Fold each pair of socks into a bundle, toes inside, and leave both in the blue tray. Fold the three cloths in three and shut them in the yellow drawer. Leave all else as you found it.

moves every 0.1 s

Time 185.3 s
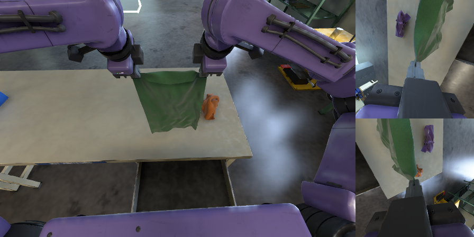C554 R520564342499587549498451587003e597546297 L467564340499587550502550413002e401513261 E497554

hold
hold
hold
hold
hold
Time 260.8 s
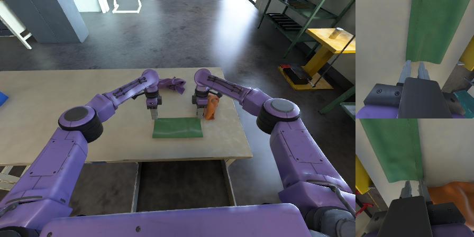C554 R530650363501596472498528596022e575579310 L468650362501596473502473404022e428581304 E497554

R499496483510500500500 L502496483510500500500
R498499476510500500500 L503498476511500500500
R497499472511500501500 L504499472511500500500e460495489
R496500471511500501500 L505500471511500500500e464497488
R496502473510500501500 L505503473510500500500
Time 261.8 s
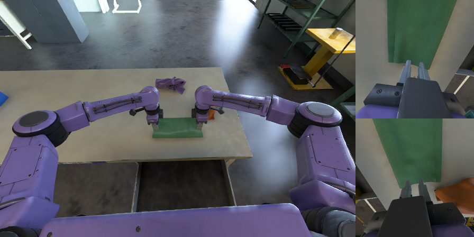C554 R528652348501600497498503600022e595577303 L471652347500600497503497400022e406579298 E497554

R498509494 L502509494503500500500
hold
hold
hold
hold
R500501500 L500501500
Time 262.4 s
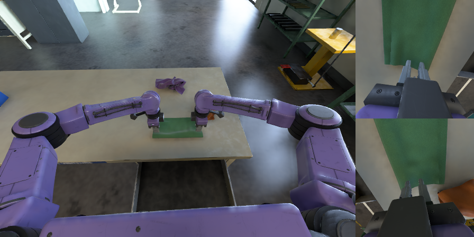C554 R527655346500600500498500600022e596578303 L471655345500600500503500400022e405580297 E497554

R501506500 L500505500
R501512500500499500500 L500509500
R501515499
R501513500 L500505500
R500509500
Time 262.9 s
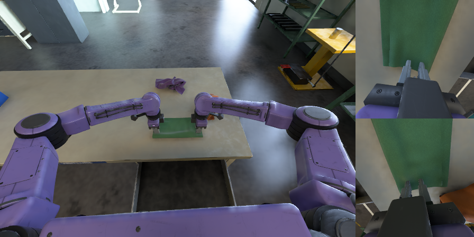C554 R527659346500600500497500600022e595580303 L471657345500600500503500400022e406580297 E497554

R500505499 L500501499
R501502494 L501500494
R502500488 L502500487
R504500478 L503500478
R505500470 L505501470
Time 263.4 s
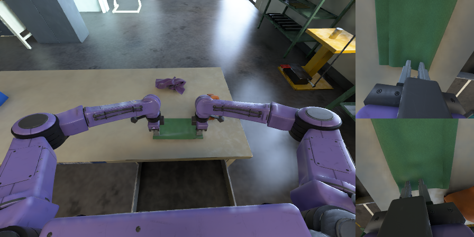C554 R528660342500600500497500600022e597580302 L472657341500600500503500400022e405580297 E497554

R506500464 L506501464
R506501461 L506501462
R506501461 L506501461
R506502460 L506501461
R507502461 L506501460
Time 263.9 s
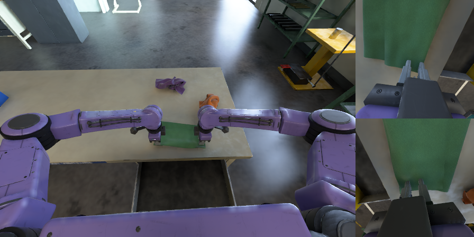C554 R530660328500600500497500600022e603578298 L474658327500600500503500400022e401578295 E497554

R507502461 L506501461
R506502463 L506502463
R505501465 L506502466
R504501471 L505502472
R504501478 L503501478
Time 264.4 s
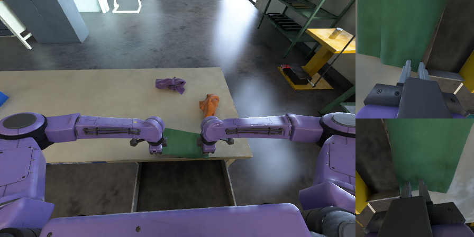C554 R532660316500600500497500600022e608576294 L476658314500600500503500400022e399576295 E497554

R503501486 L502500486
L501500493
hold
hold
hold
R500497500 L500494500
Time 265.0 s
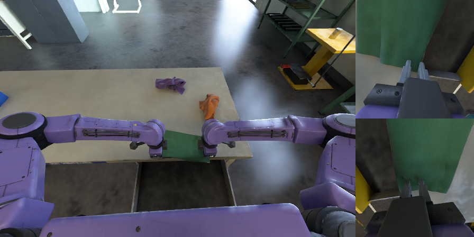C554 R533660312500600500497500600022e610576293 L477658311500600500503500400022e399576294 E497554

R499491501 L500488501
R499485502 L500484503e495495498
R498481503500500499500 L500484506500499500500e497494499
R498483505500498499500 L499488511500497499500
R496488509500496499500 L499491517500495500500
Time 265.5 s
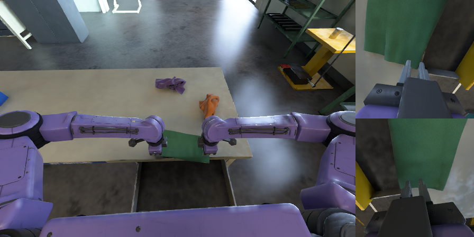C554 R533655313501600500497500600022e610573293 L477653312500600500504500400022e398574294 E497554

R495493514500495500500 L499496525500494500500
R493496520500494500500e490501508 L500497531500494500500
R492497525500493500500e489502509 L500498537500494500500
R490498528500493500500e486502511 L500498540500494500500
R489498529500493500500e484502512 L500499541500494500500
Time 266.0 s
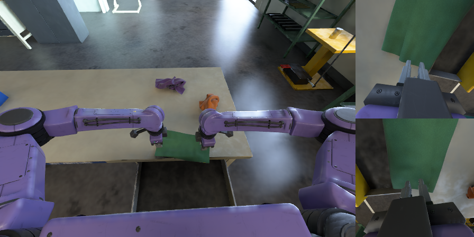C554 R530653319501600500490500599022e606573296 L477652322500600500511500401022e401573296 E497554

R488499530500493500500e484502512 L500499541500494500500
R489500528500493500500 L500500539500494500500
R489501526500493501500 L500501537500494500500e513507506
R491505522500493501500 L500505532500494500500
R492509518500494500500 L500509527501494500500
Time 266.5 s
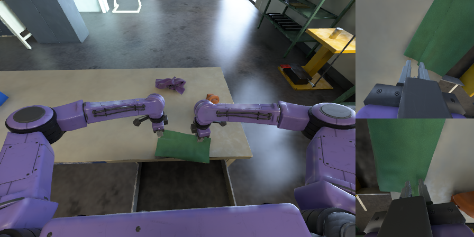C554 R526653331501600499480501598022e600574300 L477652339500600499519499402022e407575299 E497554

R494510514501495500500 L499511521501495500500
R495509511 L499511515501496500500
R497507506501498500500 L499508510
hold
hold
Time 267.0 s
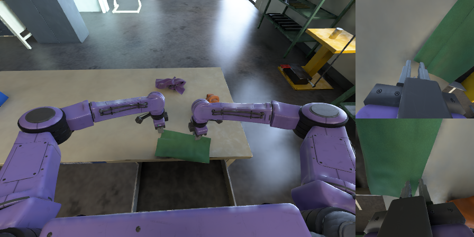C554 R524656335501600500475500597022e597576302 L476656344500600500524500403022e410577300 E497554

hold
hold
R502500500500503500495 L503500499500503500495
R504500500500507500500 L505500499500507500500
R507500500500513501495e507500496 L509500499500513500500
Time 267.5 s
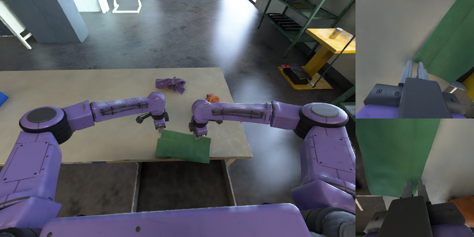C554 R525657335501600500479500598011e597576302 L477656345500600500521500402017e410577300 E497554

R510500500500518501500e508501495 L512501499500517500495
R512500500500521501497e510499494 L515501499500520500500
R513500500500522500500e510498494 L516501499500522499497
R513501499500522500497e508498495 L516501498500521499500
R512501499500520500500e509499494 L514501498500520499497
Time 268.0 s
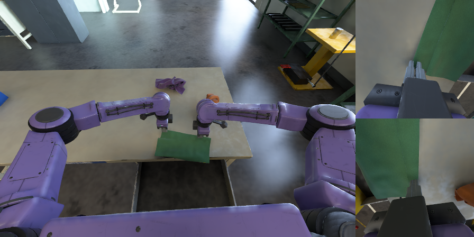C554 R529657335500600500506500600000e600575300 L483656344500600500494500400000e414578301 E497554

R509500499500517500500 L511501499501516500500
R507500500500513500500 L509501499501513500500
R505500500
R502500500500504500500 L503500500500504500500
L501500500500502500500
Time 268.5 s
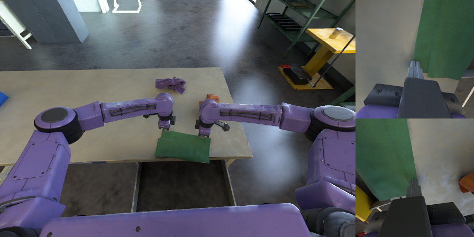C554 R531657335500600500520500598000e602575299 L485657344500600500481500402000e416580302 E497554

hold
hold
hold
R500502500 L500502500
R501507500 L500507500
R501511500 L499511500
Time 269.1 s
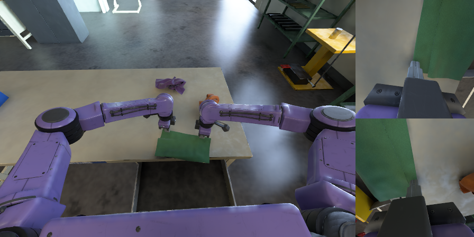C554 R532658335500600500520500598000e602575299 L486658344500600500480500402000e416580302 E497554

R501512499499501500500 L499512499
R500511499 L500510499
R500508499 L500506500500501500500
R500506500500500500500 L500502500
hold
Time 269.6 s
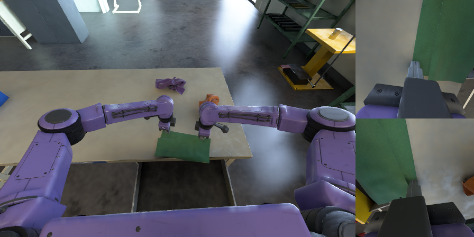C554 R532661335500600500521500598000e602576300 L485661344500600500479500402000e417581302 E497554

R500504500
R500503500
L500502501
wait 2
R500503499 L500502500
R500503497500499500500 L499503497500499500500
R499503494 L498503492500498500500
R498502490500497500500 L497502486500497500500
R497502486500496500500 L496502480500496500500
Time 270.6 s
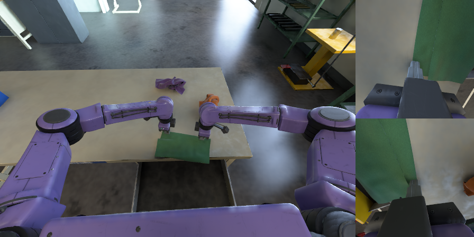C554 R531661334500600500520500598000e602576299 L485661342500600500480500402000e416581302 E497554

R496502483500495500500 L495502476499495500500
R496503482500495500500 L494503474499495500500
R496503481500495500500 L494503473499495500500
R497503481499495500500 L494503473499495500500
R497503481499495500500 L495503474500495500500
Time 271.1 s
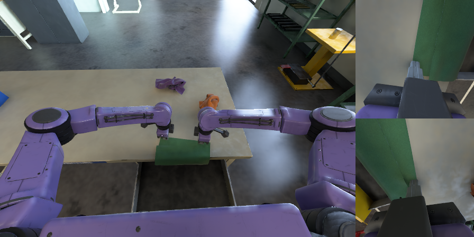C554 R530661327500600500513500599000e603575299 L483661333500600500486500401000e411578301 E497554

R497502481499495500500 L495503474500495500500
R496502481499495500500 L495503473499495500500
R496503481500495500500 L495503473499495500500
R496503482500495500500 L495503473499495500500
R496502482500495500500 L495503473499495500500
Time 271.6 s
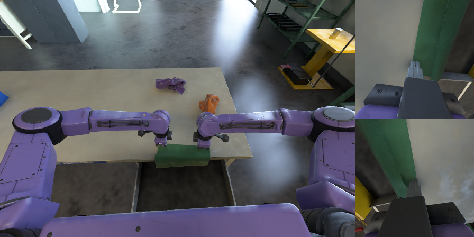C554 R529661321500600500507500600000e603575298 L482661325500600501492501400000e407576299 E497554

R496502481499495500500 L495503473499495500500
R496502482499495500500 L495503473499494500500
R496503483499496500500 L495503475500495500500
R497502484500496500500 L496503476500495500500
R497502486500497500500 L496502480
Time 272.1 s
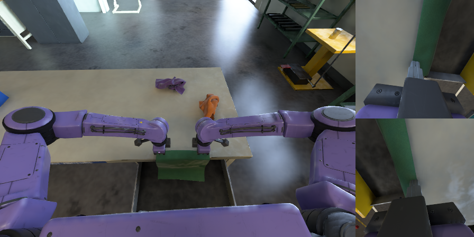C554 R527661314500600500501500600000e603575298 L480661314500600501499501400000e404574298 E497554

R498502489500497500500 L497502484499497500500
R499502493
L499503494
hold
hold
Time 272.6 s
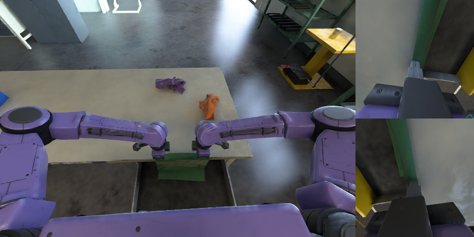C554 R526661311500600500498500600000e603575298 L479661310500600500502500400000e403573297 E497554

hold
hold
hold
hold
hold
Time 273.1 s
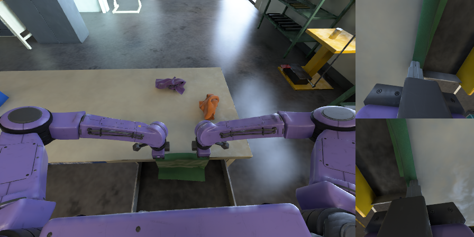C554 R526661311500600500498500600000e603575298 L479661310500600500502500400000e403573297 E497554

hold
hold
hold
hold
hold
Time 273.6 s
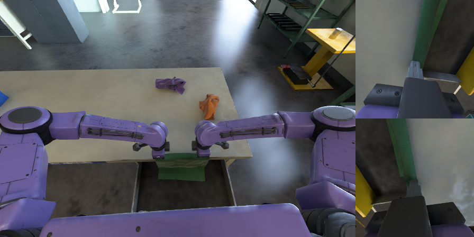C554 R526661311500600500498500600000e603575298 L479661310500600500502500400000e403573297 E497554

hold
hold
hold
hold
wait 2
R500503503 L499502503
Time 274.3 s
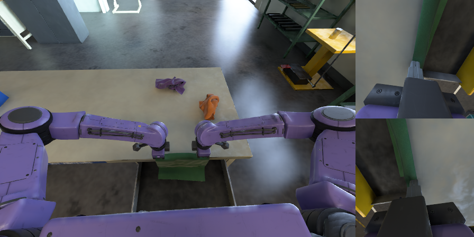C554 R526661311500600500498500600000e603575298 L479661310500600500502500400000e403573297 E497554

R500503508 L499502508
R499503516 L499502517
R499503526 L498502526
R498503532 L498502533
R498503535 L498503535
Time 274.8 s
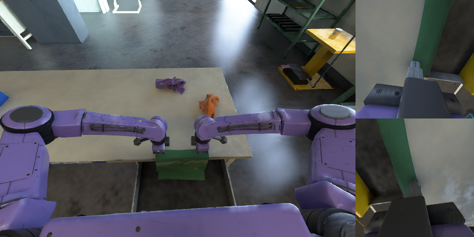C554 R526661319500600500498500600000e602574300 L479661317500600500502500400000e404573298 E497554

R498503535500501500500 L498503536
R499503535 L497503536
R499503536 L497503536
R499503536 L497503537
R498503536 L497503537
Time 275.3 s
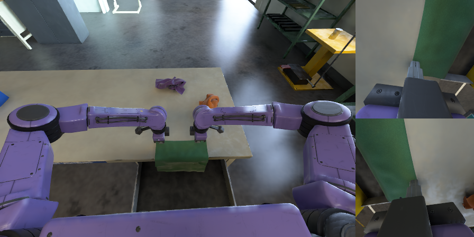C554 R525661331500600499499501600000e598574303 L478661330500600499502499400000e407573300 E497554

R498503536 L498503537
R498503536 L497503536501501500500
R499503536 L497503536
R499503536 L497503536
R499503536 L497503537
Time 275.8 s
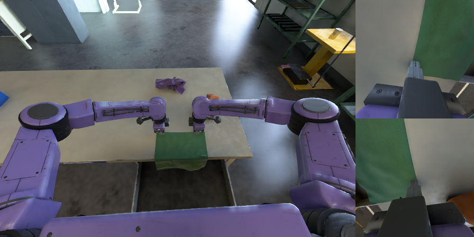C554 R525661343500600499499501600000e592574305 L477661342500600500501500400000e412574302 E497554

R498503536 L498503536
R499503536501501500500 L498503536
R498503536 L498503536
R499504536 L497503536
R499504534 L497503535
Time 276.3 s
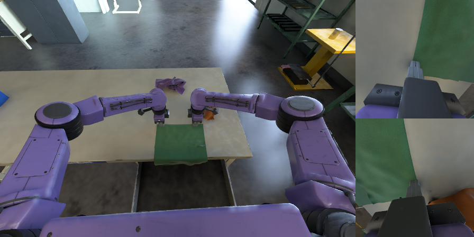C554 R524661356500600499499501600000e585575308 L477661355500600500501500400000e419576304 E497554

R499504532 L498503533
R499503527 L498503528
R499504523 L498503523
R499504516 L499503516
hold
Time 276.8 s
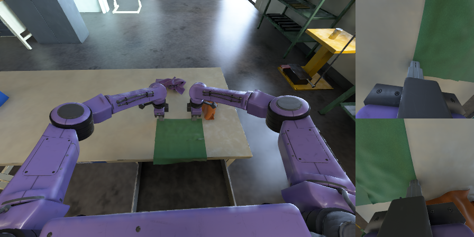C554 R523661366500600500500500600000e579577310 L476661365500600500501500400000e425578305 E497554

hold
hold
L500504502500501500500
hold
hold
